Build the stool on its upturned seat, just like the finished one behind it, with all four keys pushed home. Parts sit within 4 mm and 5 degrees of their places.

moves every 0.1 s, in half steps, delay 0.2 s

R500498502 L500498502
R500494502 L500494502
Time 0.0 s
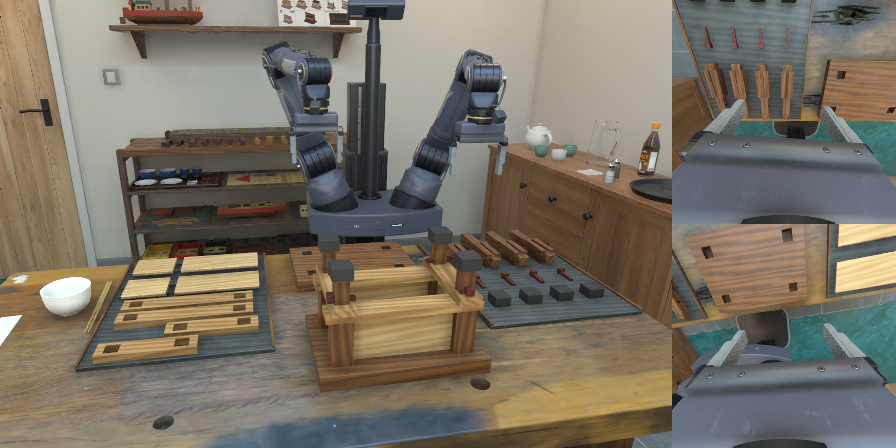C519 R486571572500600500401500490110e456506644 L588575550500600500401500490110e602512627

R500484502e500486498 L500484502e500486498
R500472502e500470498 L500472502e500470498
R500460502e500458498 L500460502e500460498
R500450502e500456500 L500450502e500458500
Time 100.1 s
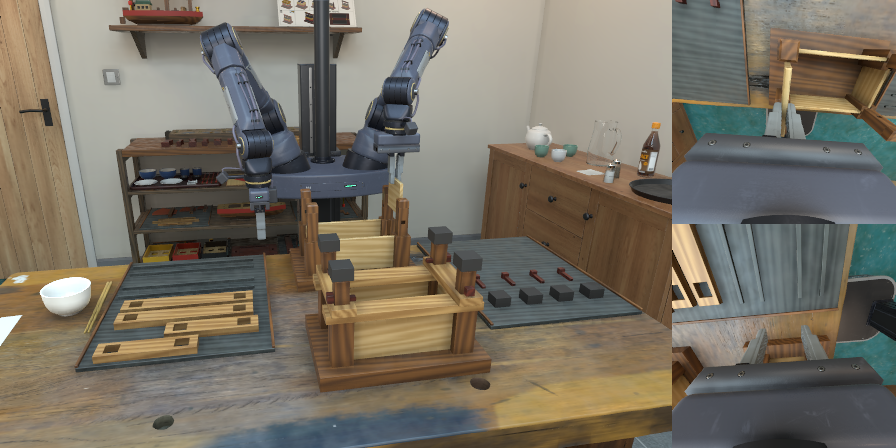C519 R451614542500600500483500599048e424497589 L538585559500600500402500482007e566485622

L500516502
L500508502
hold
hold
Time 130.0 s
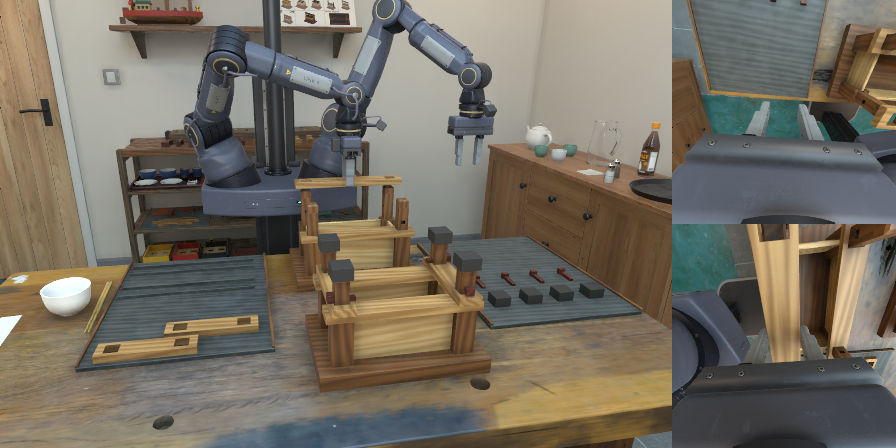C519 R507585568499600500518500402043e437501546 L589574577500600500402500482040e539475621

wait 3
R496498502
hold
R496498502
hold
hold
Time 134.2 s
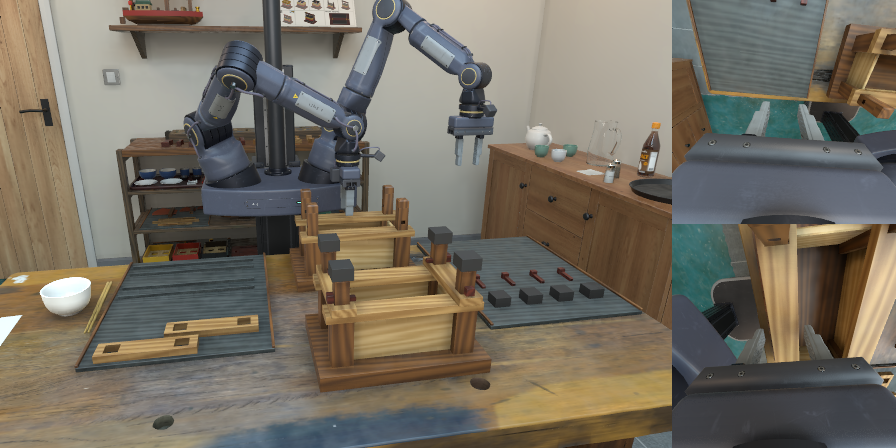C519 R507600568499600500518500402056e440505544 L590574577500600500402500482040e539475621

R456424447e428470493
R434464415e413486480
R421488400e410498475
R419492398e411500481
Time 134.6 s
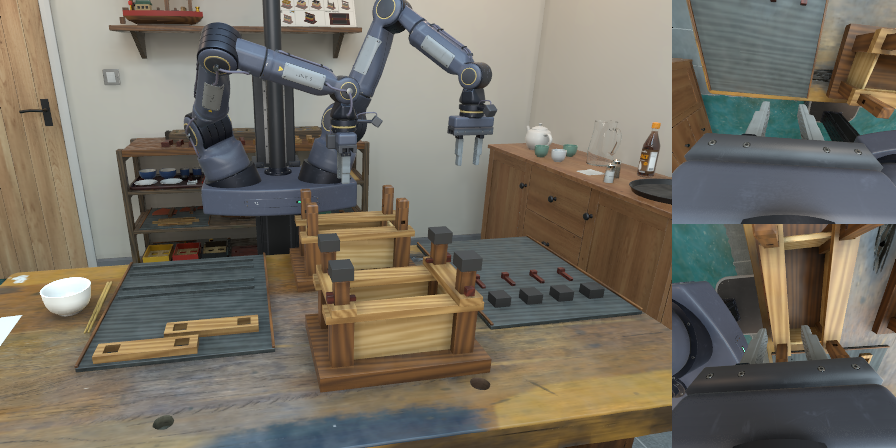C519 R500580559500600500518500402048e425499542 L590575577500600500402500482040e539475621

R421494398e417502486
R421496400e422506490
R421496398e428508493
R419498396498500500500e434512495
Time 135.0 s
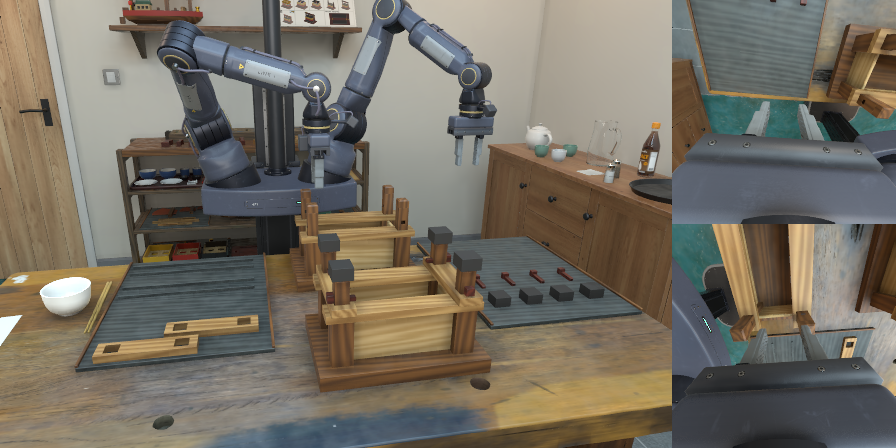C519 R483579537500600500518501402048e406499539 L589574577500600500402500482040e539475621

R423504400e442516494
R421514398
R423528400
R427546406
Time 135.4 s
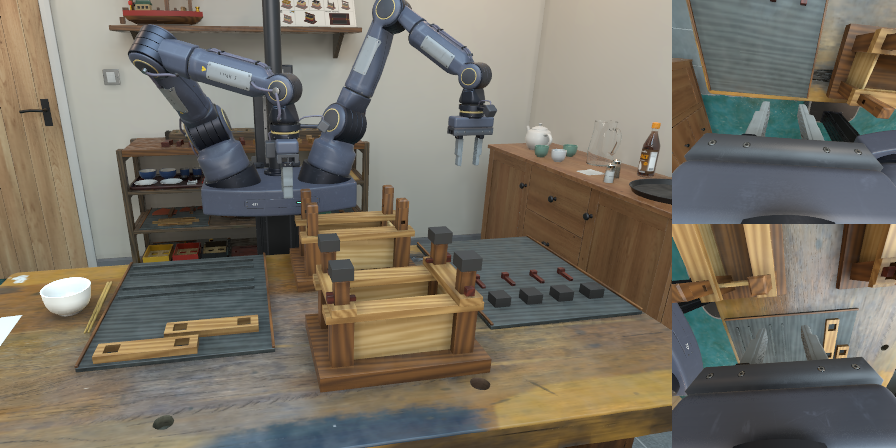C519 R469579517500600500518500402048e396502538 L589575577500600500402500482040e539475621

R434562415
R438578419
R443584428e482562471
R443588430498502500500e484568471
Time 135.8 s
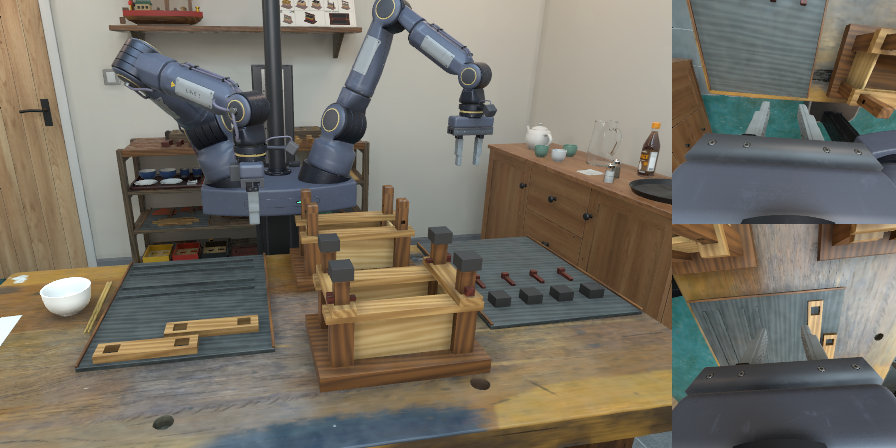C519 R453589496500600500518500402048e388509534 L589574577500600500402500482040e539475621

R445590430
R447590432
R460580447
R473570464
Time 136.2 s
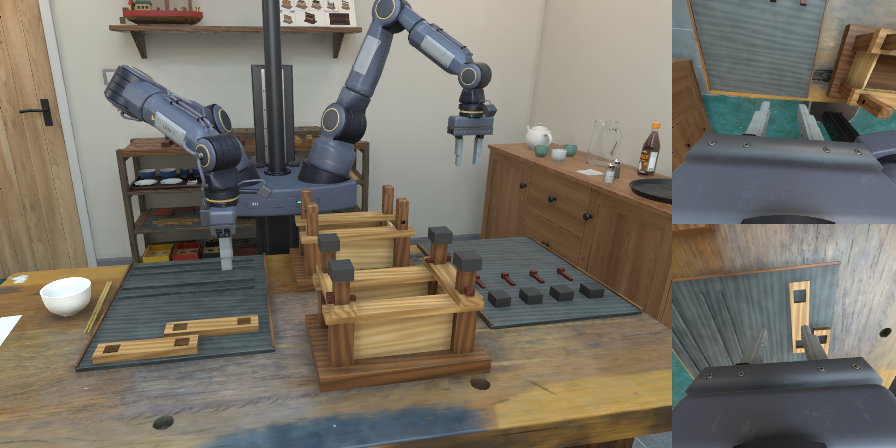C519 R439611478500600500517500402048e385527527 L589574577500600500402500482040e539475621

R485556481
R494542494
R500522500
hold
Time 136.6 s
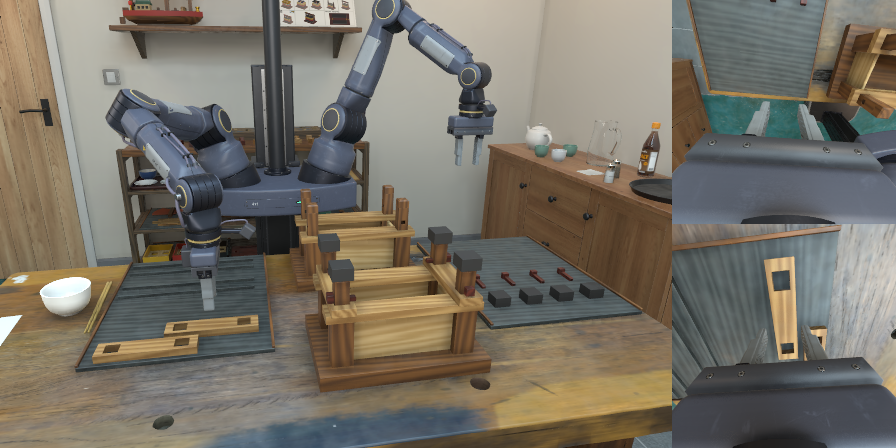C519 R434624471500600500517500402048e386535525 L589574577500600500402500482040e539475621

hold
hold
hold
hold
hold
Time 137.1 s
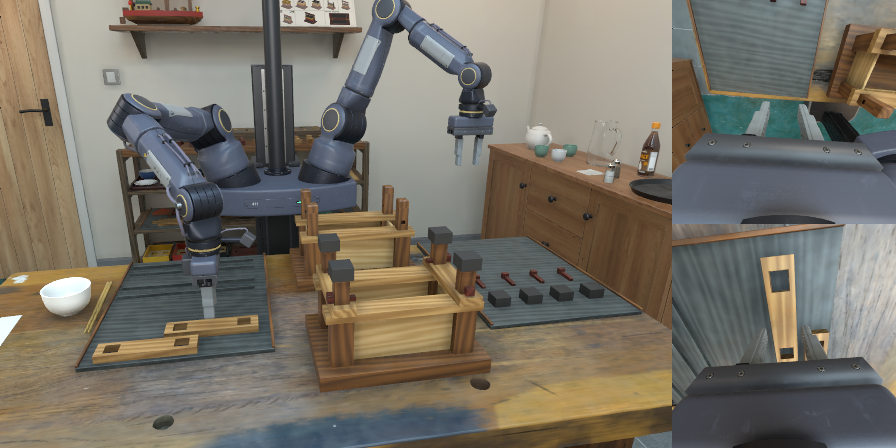C519 R434627471500600500517500402048e386536524 L589574577500600500402500482040e539475621

hold
R500510502
R500524502e500524496
R500536502
R500540502
R498536502
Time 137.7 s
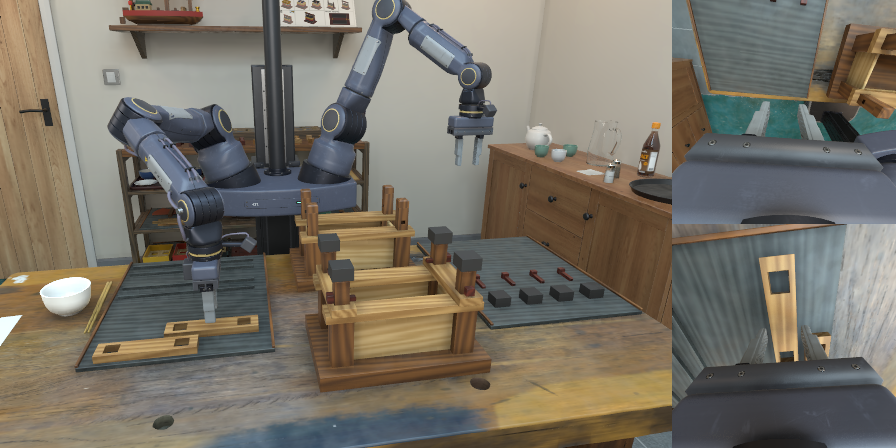C519 R435632471500600500517500402048e387540523 L589574577500600500402500482040e539475621

R500528502
R500514500
R500504502
hold
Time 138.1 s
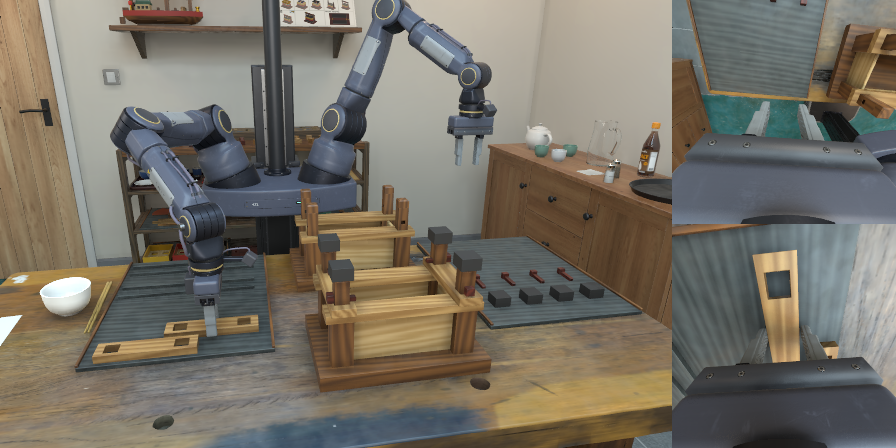C519 R435638470500600500517500402048e388544523 L589574577500600500402500482040e539475621

R498498502500500500460
R498498502500500500460
R498498502500500500460
R500498502500500500460
R500498502500500500490
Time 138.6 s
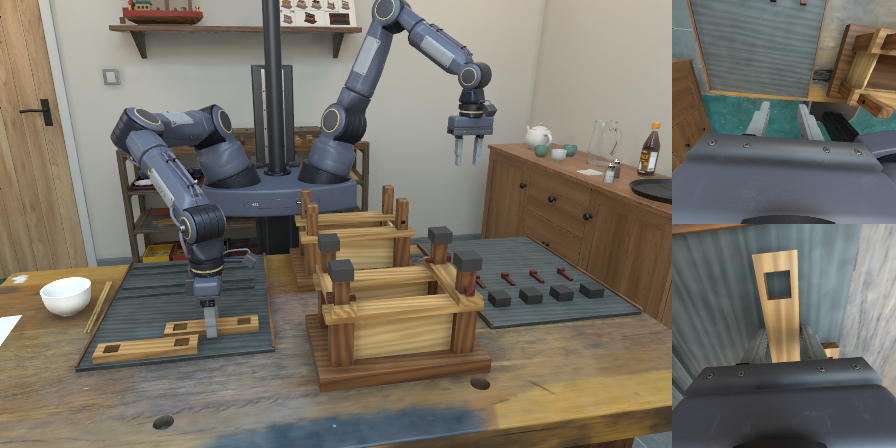C519 R435638471500600500517500402044e388544523 L589574577500600500402500482040e539475621

R500498502500500500490
R498498502500500500490
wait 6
R500482502
R500462502
R506438506500502500500
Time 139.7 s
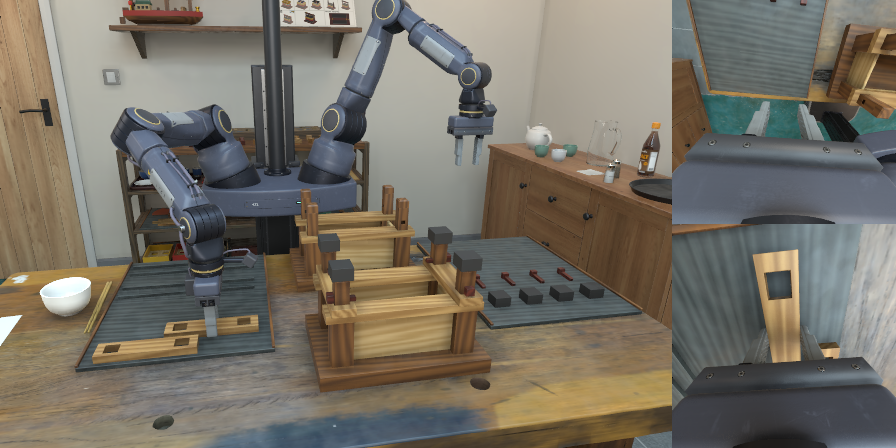C519 R435638471500600500517500402043e388544523 L589574577500600500402500482040e539475621

R511422515500506500500
R522414532500512500500e493444514
R535412547500520500500
R546416561500526500500
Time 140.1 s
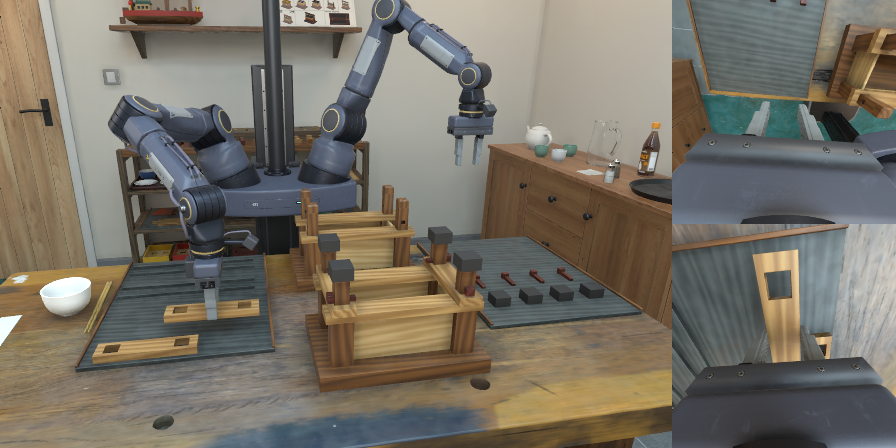C519 R436624473500600500514500401043e386532525 L589574577500600500402500482040e539475621

R555418572500530500500
R557420576500532500500
R557420576500532500500
R555420576500532502500e524442526
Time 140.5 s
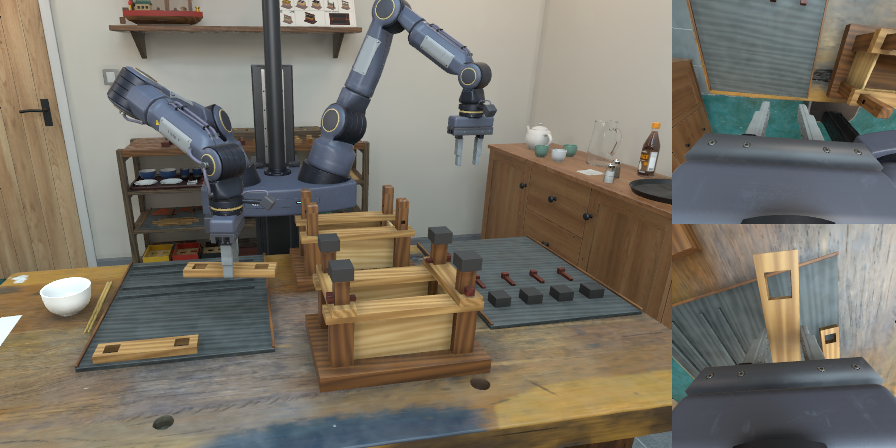C519 R447606486499600499494499400043e389516530 L589574577500600500402500482040e539475621

R558420578500534502500e526448526
R560424579500534500500
R564432579500534500500
R572440581500536500500
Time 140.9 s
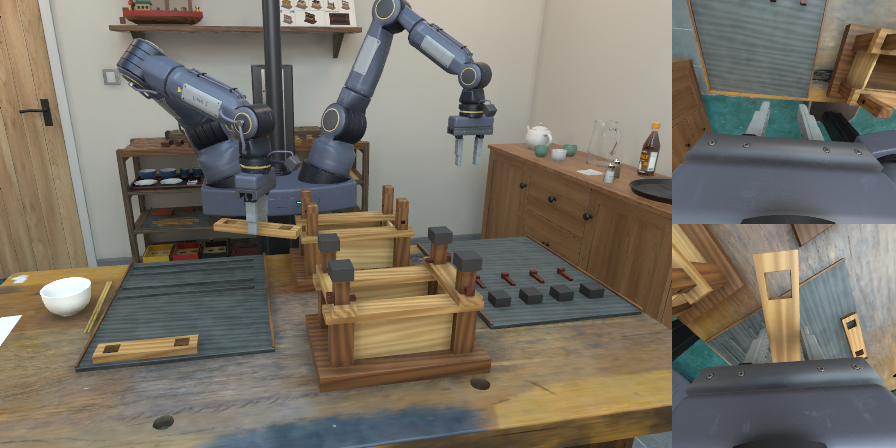C519 R460589503498600498469498405043e395504537 L589574577500600500402500482040e539475621

R576452582500538500500
R584466584500540498500
R588478583500542498500e571488513
R589490579500542500500e578496510
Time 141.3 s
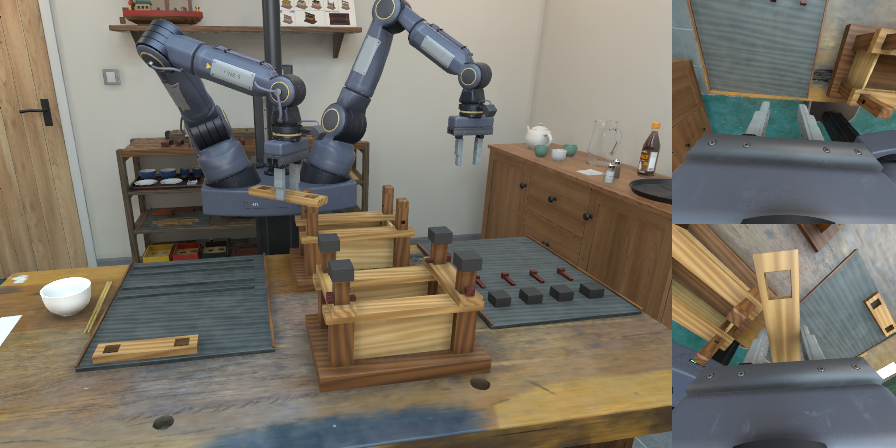C519 R476577520497600498444497417043e407496542 L589574577500600500402500482040e539475621

R591496577498540500500e585500514
R597500573498540498500
R599502567500540496500
R604504562500538496500
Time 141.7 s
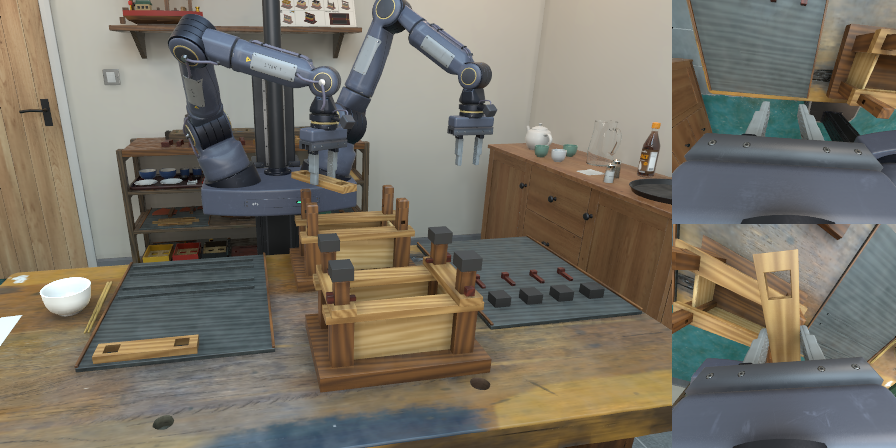C519 R497576537497600498422496438043e426496545 L590575577500600500402500482040e539475621

R610506556500538496500
R611506548500536496500e602538531
R603508542500534496500
R586514534502528496500
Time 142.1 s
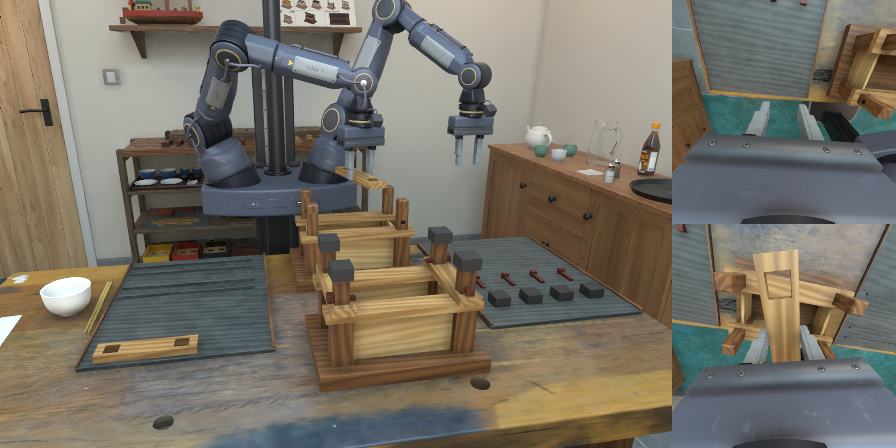C519 R517577549498600499408498460043e442499551 L590574577500600500402500482040e539475621

R562520527500520498500
R535522513500512498500
R514522505
R500516502
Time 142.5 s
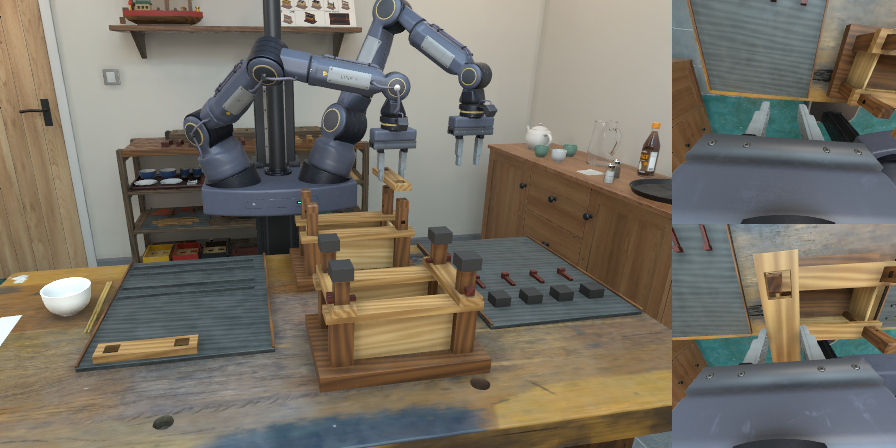C519 R536580556499600500402499480043e459507558 L590575577500600500402500482040e538475621

R498510502
R498502502
R498500502
hold
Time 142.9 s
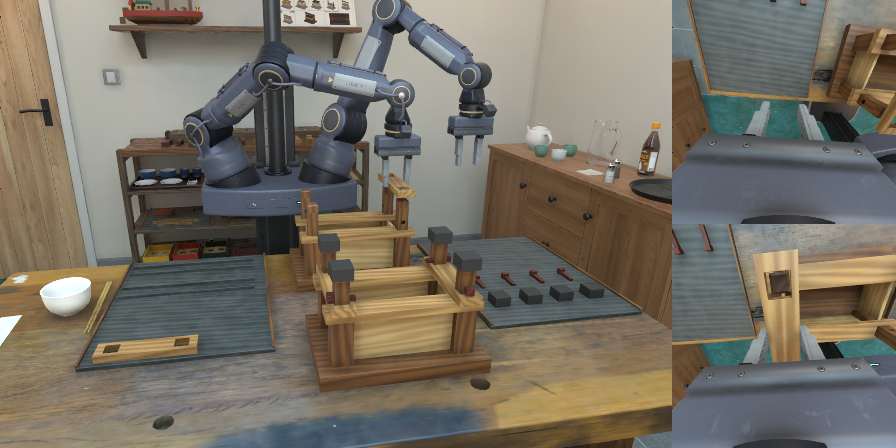C519 R538584557500600501402500482043e462510558 L589574577500600500402500482040e538475621

hold
hold
hold
R496498502
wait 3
R498508502
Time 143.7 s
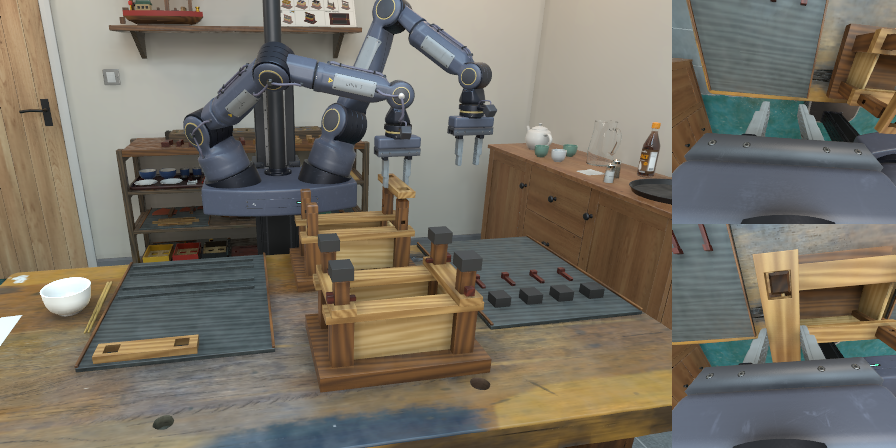C519 R538584557500600501402500482043e461509558 L590574577500600500402500482040e539475621

R498518502
R498520502498502502500
R498516502
R498508502500500500500
